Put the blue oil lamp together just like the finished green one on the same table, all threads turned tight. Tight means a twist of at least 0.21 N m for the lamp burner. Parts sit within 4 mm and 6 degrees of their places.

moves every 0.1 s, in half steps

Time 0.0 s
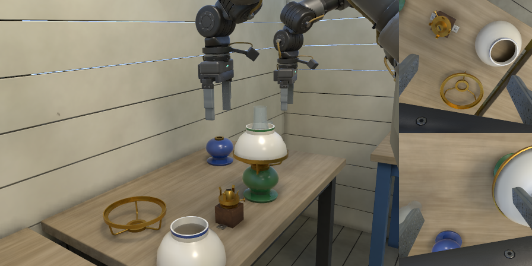C515 R574560545500600500461500408110e632467548 L511546462500600500461500408110e541458401

hold
R500496500 L500496500
R500488500e500488500 L500488500e500488500
R500476500e500474500 L500476500e500474500
R502462499e498462501 L502462499e500462500
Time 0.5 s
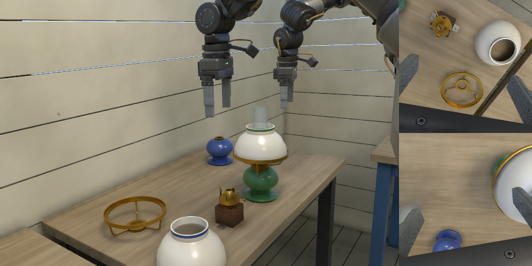C515 R574558545500600500461500408110e632465548 L511544462500600500461500408110e541455401

R500452497e502456499 L500454497e502456499
R500444497e503450498 L499442498e503452498
R500448500e502452499 L500448500e502452499
R500450500e500452500 L500450500e500452500
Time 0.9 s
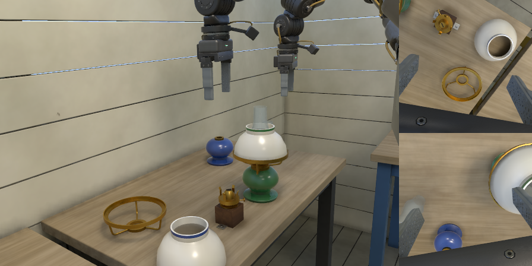C515 R574548545500600500461500408110e633455548 L511533462500600500461500408110e542446401

R500454500e500454500 L500456500e500454500
R500454500e500454500 L500454500e500454500
R500454500e500454500 L502454499e500454500
R500452500e500452500 L502452499e500454500
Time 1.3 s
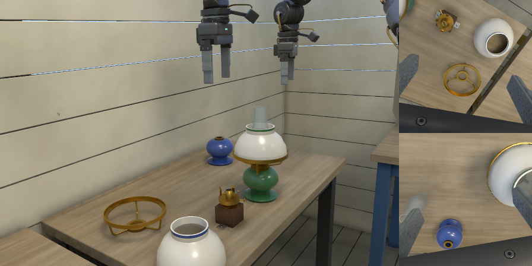C515 R574538545500600500461500408110e633446548 L511524462500600500461500408110e542436401

R502454499e500454500 L500454500e500456500
R502456499e500456500 L500456500e500456500
R500458500e500456500 L500458500e500456500
R500456500e500456500 L499456498e500456500
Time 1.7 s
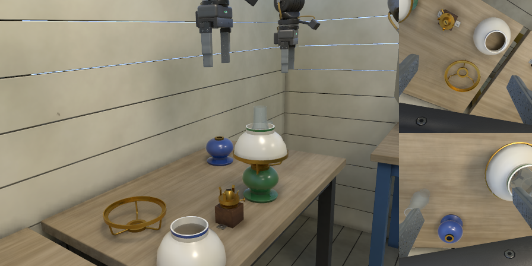C515 R574529545500600500461500408110e633437547 L511515462500600500461500408110e542427401

R500456500e500456500 L499456498e500456500
R499454498e500456500 L500454500e500456500
R499456498e500456500 L502456499e500456500
R500460500e498458501 L502460499e498458501
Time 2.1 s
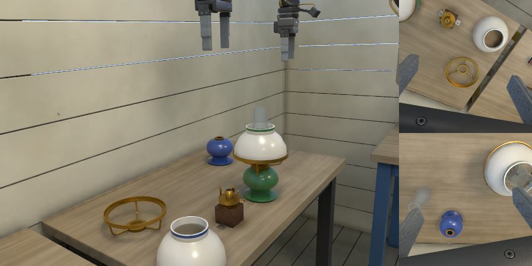C515 R574520545500600500461500408110e633428547 L511506462500600500461500408110e542418401

R500468500e498462504 L500468500e496460501
R500480500e497474505 L500480500e494472502
hold
R500498500
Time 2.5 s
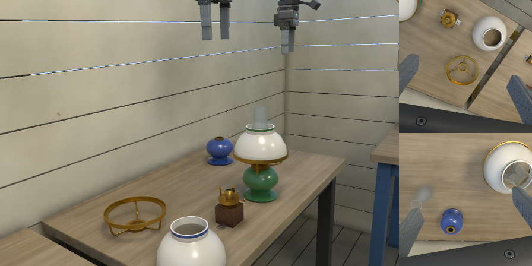C515 R574516545500600500461500408110e632422548 L511502462500600500461500408110e541413401

hold
hold
hold
hold
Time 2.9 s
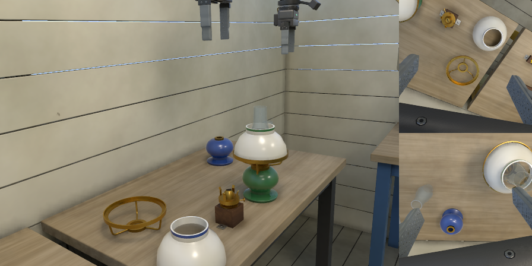C515 R574516545500600500461500408110e632422548 L511502462500600500461500408110e541413401

hold
R501498502
R505496506500502503500
R509494511501506504500
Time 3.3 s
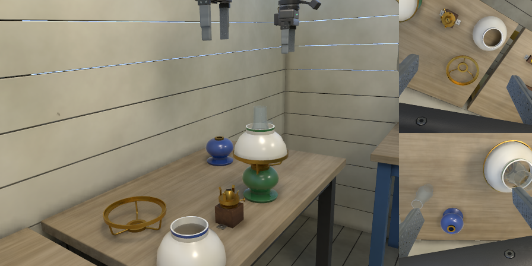C515 R574515546499600500460499408110e633423548 L511502462500600500461500408110e541413401

R512492516501508504500
R516488520499508506500e531500501
R520488522498510507500e540500502
R522488524499512508500e547504504
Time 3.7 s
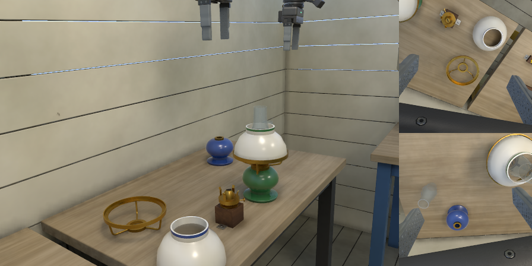C515 R577513549495600500455498411110e640423549 L511501462500600500461500408110e541413401

R524490527499512508500e552512507
R527492527499512511500e556516506
R530492528497514512500e562520507
R530494525496516514500e565526507
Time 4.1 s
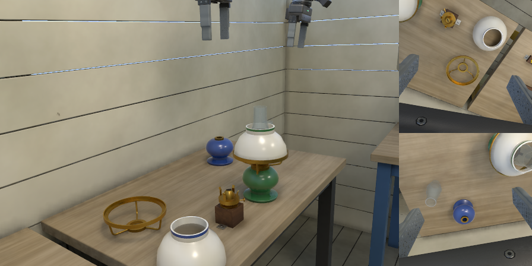C515 R583511555487599499446492416110e651426550 L511501462500600500461500408110e541413401

R530500525493516513500e565532507
R527504522493514513500e564540510
R524508517491514515500e562546510
R520512512490512516500e560554511
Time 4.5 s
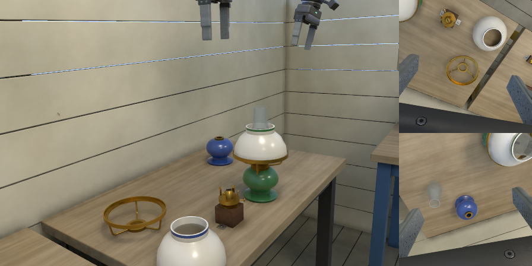C515 R589513559476597495439481423110e665434552 L511502462500600500461500408110e541413401

R513518507488510517500e556560512
R508522501488508517500
R501524494487508516500
R490526487485506517500e528580516
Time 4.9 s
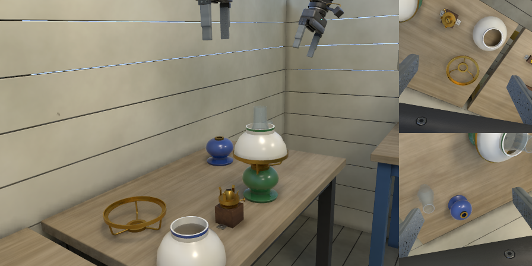C515 R590517559464593488438467429110e675447554 L511501462500600500461500408110e541413401

R478528482484502518500e519584518
R469530474484498518500e505588519
R461526467484496515500e492580519
R452526459484492515500e478582520
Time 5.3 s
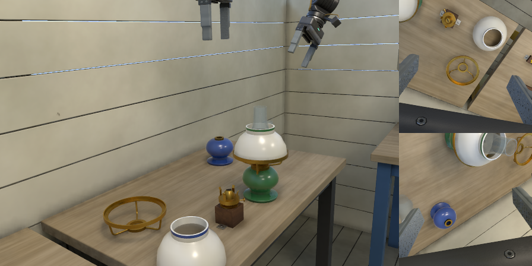C515 R583523554453585477444452433110e677464558 L511501462500600500461500408110e541413401

R444522452486490514500e466576522
R436516446487486513500
R431512440487484510500 L499500498
R429510434488482507500e428552522 Le500500500
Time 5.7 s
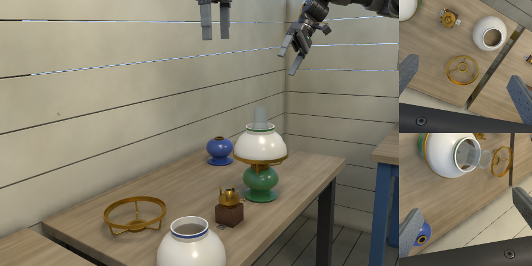C515 R570526543450579464456441433110e668479563 L511501462500600500461500408110e541413401

R428504429491480507500e421538520
R431496430495478504500e413522516
R434494427498476501500e408508512
R438490429500476500500e405498509
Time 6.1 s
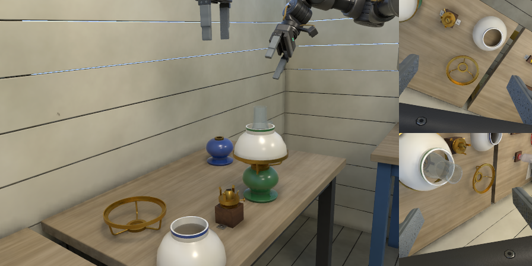C515 R556526529454576454468438428110e650484566 L511502462500600500461500408110e541413401

R445488431504476499500e407486505
R450486435509476498500e409474498
R457482442513478497500e412458496
R462482449516478495500e411450491
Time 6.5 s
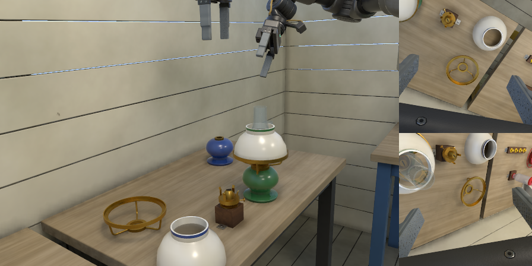C515 R546523517464580453479444420110e632479567 L511501462500600500461500408110e541413401

R469484455518480493500e420442487
R476488463520482489500e424434481
R483490475521486488500e432430475
R488494484524488486500e438424473
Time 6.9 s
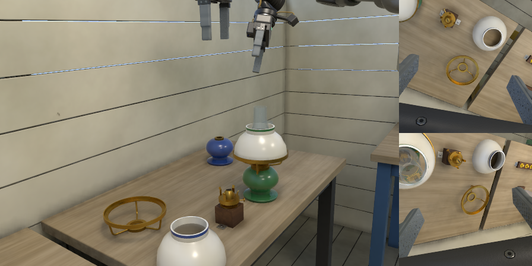C515 R541521510475589461486457411110e616467563 L511501462500600500461500408110e541413401

R495496494526492484500e444424468
R500496503525494483500e450428466
R502498512525498483500e458430464
R505496519523500484500e466432463
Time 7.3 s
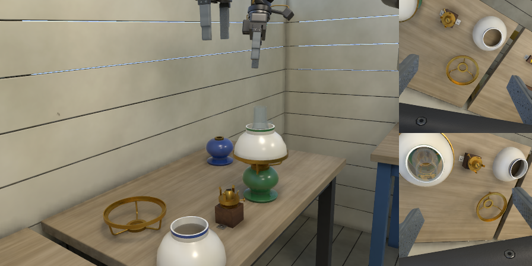C515 R541520511487596476484475405110e606452557 L511501462500600500461500408110e541413401

R506494523522502485500e474438464
R507490525521502488500e478446466
R507488528521504488500e481450467
R506488526518504491500e485456471
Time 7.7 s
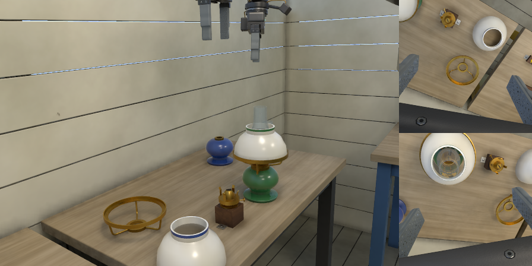C515 R542519516495599489481488402110e601440550 L511501462500600500461500408110e541413401

R506488523515504493500e490462475
R505488519513504494500e494468479
R505490516511504494500e493476482
R504492512507502497500e494484487
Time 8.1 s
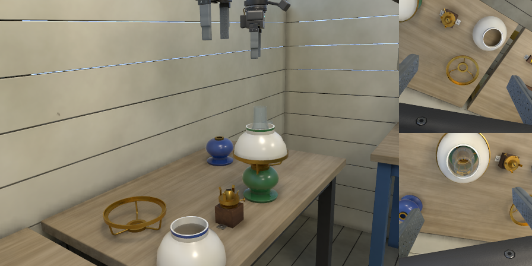C515 R543516520500600499478499402110e599434545 L511501462500600500461500408110e541413401

Re499490493
hold
R500500500
hold
hold
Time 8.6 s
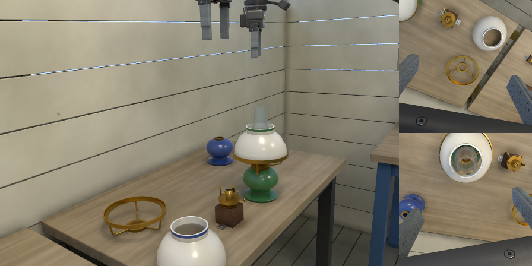C515 R544516521500600500478500402110e599433545 L511501462500600500461500408110e541413401

B503500502
B512500507
B526500515
B539501523
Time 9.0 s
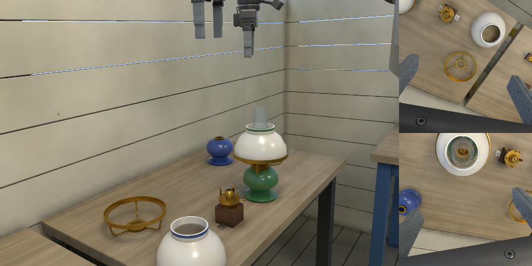C515 R535515521499600500481500402110e592433546 L505500461499600500464500407110e536413401

B549501530
B554502532
L493502497 B558502534
B555502532
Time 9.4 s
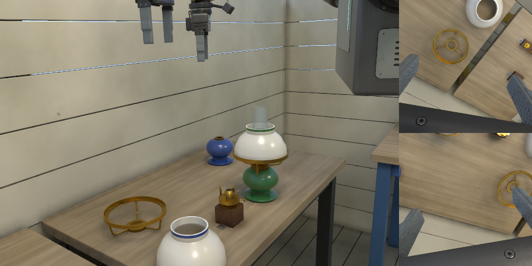C515 R499517519500600500491500400110e557433549 L474502457500600500473500404110e516413400

R507496496 B550501529
B539501523
B527501516
R510496501 L510496501 B513500508
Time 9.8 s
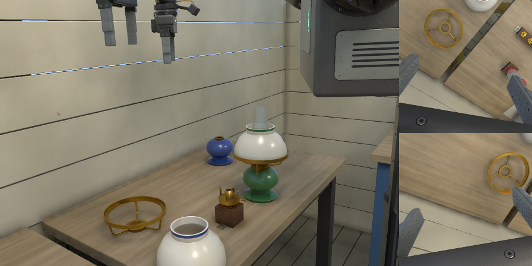C515 R477517516500600500497500400110e530433550 L457502452501600500479500402110e500413398

hold
hold
hold
hold
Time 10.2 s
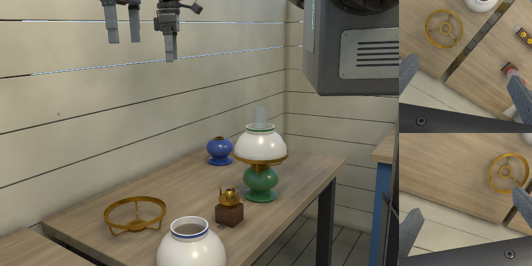C515 R480516517499600500497500400110e529433550 L460501452500600500479500402110e500413398

hold
hold
hold
hold
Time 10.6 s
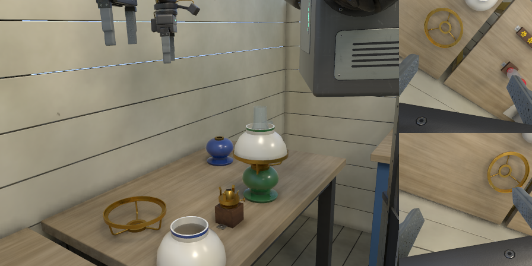C515 R478516516500600500497500400110e529433550 L458502452500600500479500402110e500413398

R499518489500502500500 L503506480500494500500
R487544480500506500495 L494518458500486500500
R473576466500508500500 L484534430500476500500
R466592457500510500492 L478542410500470500500
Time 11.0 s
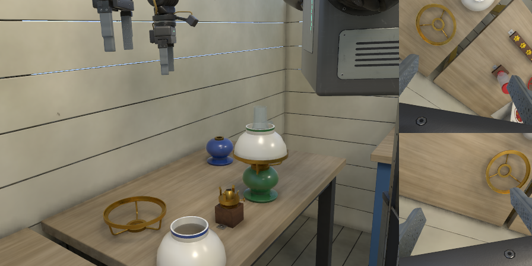C515 R476527512500600500493500400102e524437549 L457506443500600500491500400110e497412392

R466600452500510500500e439556469 L479544400500466500500
R469600453500512500497e439558464 L484542400500464500500e460510419
R471600454501512502500e441564461 L487542401500466500500e448524410
R470602455501512502496e443570460 L485544402500466500500e444536401
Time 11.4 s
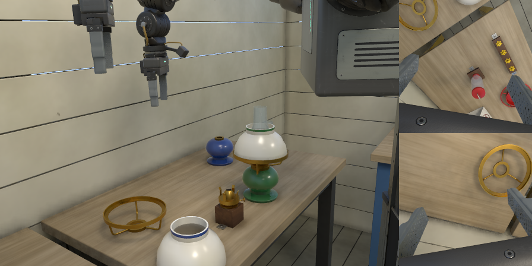C515 R469547503500600500485500401095e511450542 L453515422500600500515500401110e488414376

R467602454501512502500 L482546401500466500500e448544401
R465604455498512501497e453592461 L481546399500464500500e453550398
R467602454498510501500e459596460 L482544401497466499500e460556401
R470602455501510502497e462588452 L483544403497466499500e468558404
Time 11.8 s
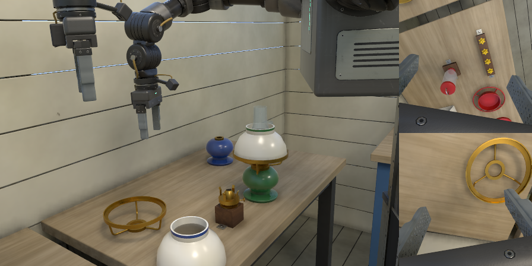C515 R462568494501600500477500403089e501467533 L449524403500600500539500408110e478424355

R470602455501512502500e466592448 L485544402498466501500e474560403
R470602455501512502497e474598446 L484544400500466500500e484556405
R467602454501512502500e478594441 L483544403500466500500e490558408
R467602454501512502497 L484542409500468500500e497552420
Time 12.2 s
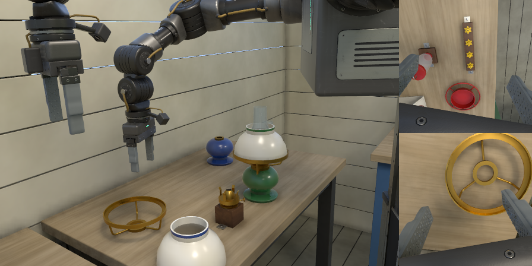C515 R456589484500600500469500405083e495486522 L445533383500600500560500420110e474436336

R468602456499512503500e490592429 L489532427498474501500e503538440
R470596459499510503500e496590428 L491522448498482501500e503528458
R479578473498508501500 L496510475
R487556484 L501502493500496500500
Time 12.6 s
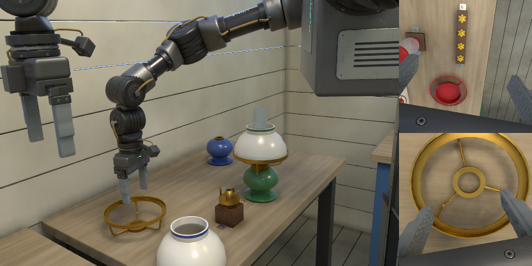C515 R451607477501600500463500407083e493503507 L443537373500600500568500427110e474442326

R493530495501502502500
hold
hold
L500500500
hold
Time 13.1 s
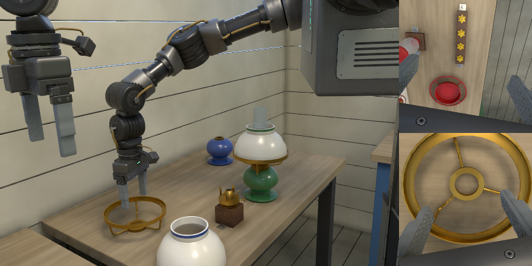C515 R450610477500600500462500407083e493506504 L444537374500600500568500427110e474442326

R500508500
R500526500
R499548498500498500500
R499566498
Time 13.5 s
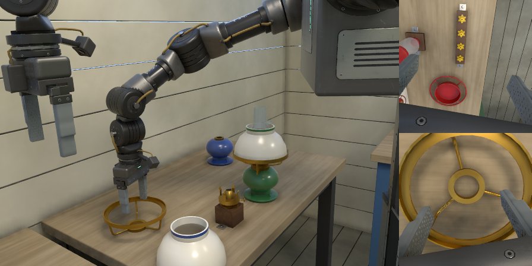C515 R450614477500600500463500407083e494509501 L444537374500600500568500427110e474442326

R499568498500498500500
R500562500
R500546500
R502534499
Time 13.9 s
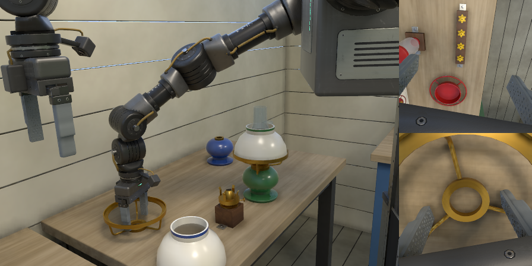C515 R450626476500600500463500407083e497520491 L444537374500600500568500427110e474442326

R500520500
hold
hold
hold
R500500500500500500460
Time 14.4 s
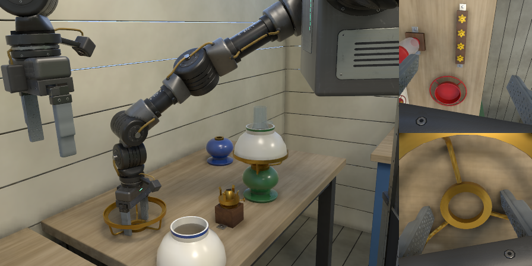C515 R450629476500600500463500407083e498522488 L444537374500600500568500427110e474442326

R500500500500500500460
R500500500500500500460
R500500500500500500460
R500500500500500500460
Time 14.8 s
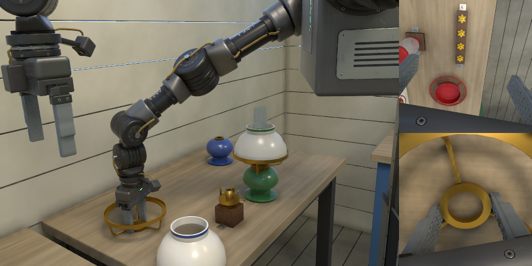C515 R450629476500600500463500407060e498522488 L444537374500600500568500427110e474442326

R500500500500500500490
R500500500500500500490
R500500500500500500490
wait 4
R503482505
R508462516
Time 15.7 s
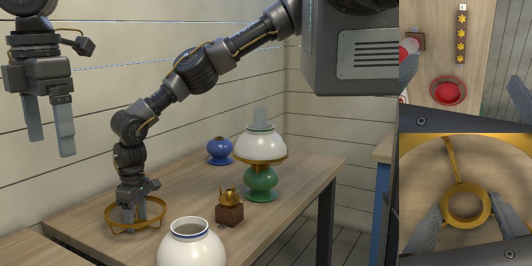C515 R450627477500600500464500407059e498521489 L444537373500600500568500427110e474442326

R521452545
R535456572
R546462593
R550466600
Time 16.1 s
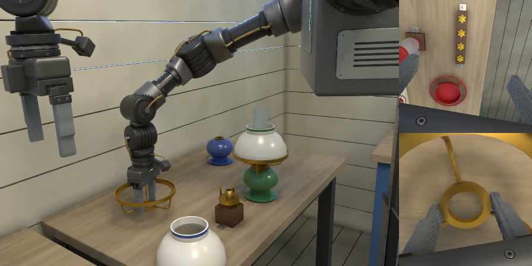C515 R458619492500600500464500407059e498513514 L444537374500600500568500427110e474442326

R553470601
R550470600
R550470600e543464599
R550470600e545462591
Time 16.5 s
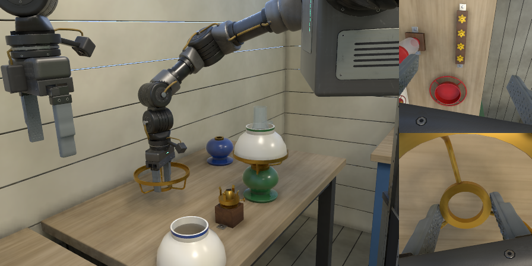C515 R468613512500600500464500407059e507507537 L444537374500600500568500427110e474443326

R551470602e552464586
R551470602e559470582
R551470602e560468577
R552472599e561468570
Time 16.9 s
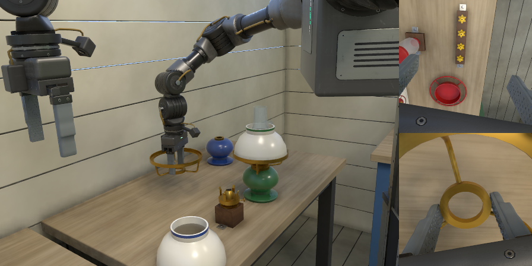C515 R479608532500600500464500407059e519500554 L444537374500600500568500427110e474443326

R550470600e566468565
R552470599e567470560
R550470600e566470553
R551470602e566468549
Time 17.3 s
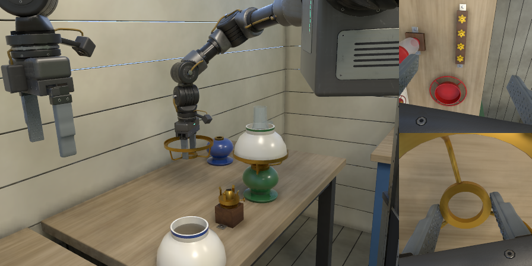C515 R489602552500600500464500407059e533494566 L444537374500600500568500427110e474443326

R550472600
R550474600
R551476602
R551480602
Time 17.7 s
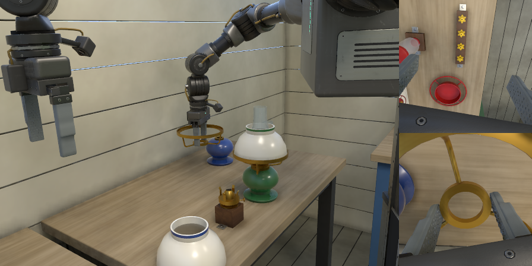C515 R500597573500600500464500407059e546489574 L444537374500600500568500427110e475443326

R551486602
R551490602e544488515
R552492604e532490513
R551492602
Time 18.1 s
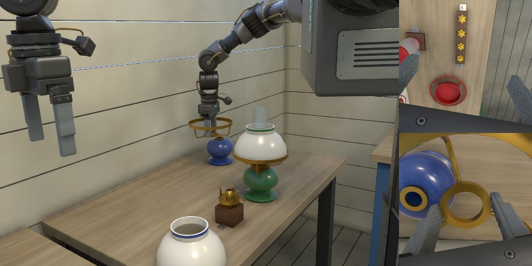C515 R509595591500600499464500407059e555487577 L444537374500600500568500427110e475443326

R547500595
R541508582
R529522555
R513530525
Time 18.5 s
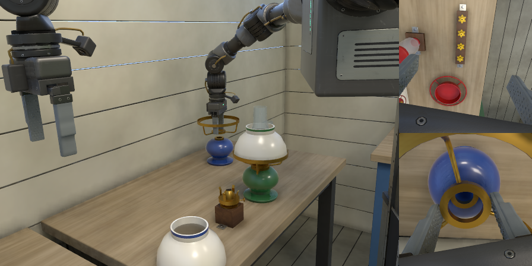C515 R518598608500600499463499407059e557490578 L444537374500600500568500427110e475443326

R503524505
hold
hold
hold
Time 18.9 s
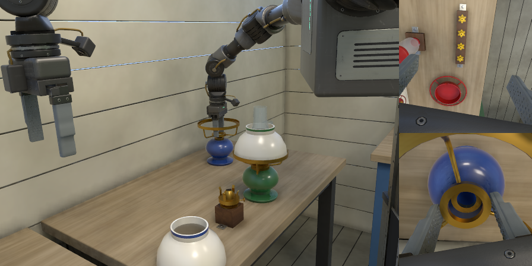C515 R518600608500600500464500407059e556492577 L444537374500600500568500427110e475443326

hold
R501504497
R502510495
R502512495
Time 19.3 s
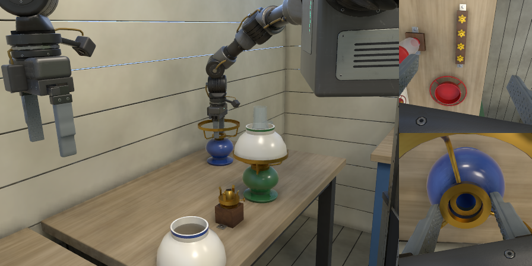C515 R518602608500600500464500407059e556492577 L444537374500600500568500427110e475443326

R501512497
R500512500
R500512500
R500508500
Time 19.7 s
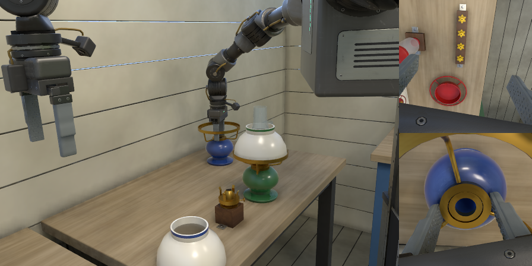C515 R518604608500600500464500407059e555494576 L444537374500600500568500427110e475443326

hold
hold
R502500499500500500516
hold
hold
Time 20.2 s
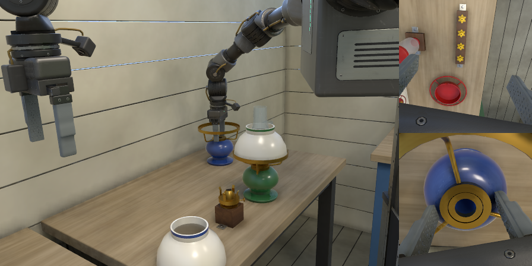C515 R518604608500600500464500407076e555495576 L444537374500600500568500427110e475443326

hold
R500496500
R500474500
R500448500
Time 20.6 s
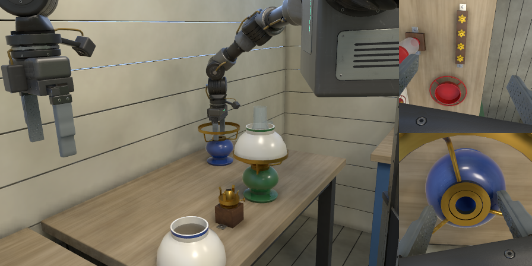C515 R518601608500600500463500407075e556494577 L444537374500600500568500427110e475443326

R497420495500496500500
R493410486500488500500
R478428462500466500500
R462456436499440498500
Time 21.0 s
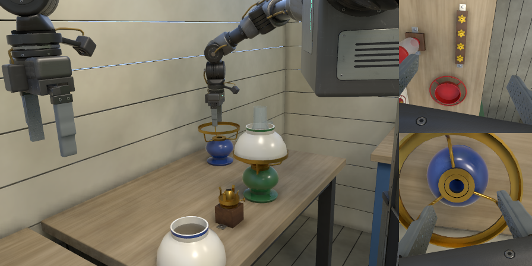C515 R515586603500600500479500402075e562484579 L444537374500600500568500427110e475443326

R447482415499420498500
R439494405500410500503
R439500396500406500500
R444500394500406500500
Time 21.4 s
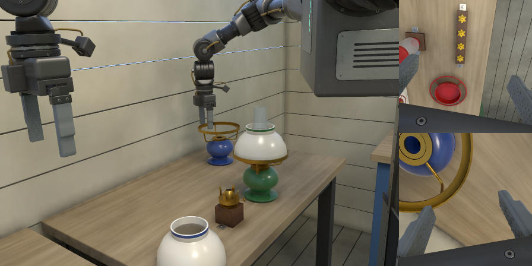C515 R503585584500600500541500409078e555481578 L444537374500600500568500427110e475443326

R453500393500406500500
R459500391500406500500
R465502385499406498500
R474504385499406498500
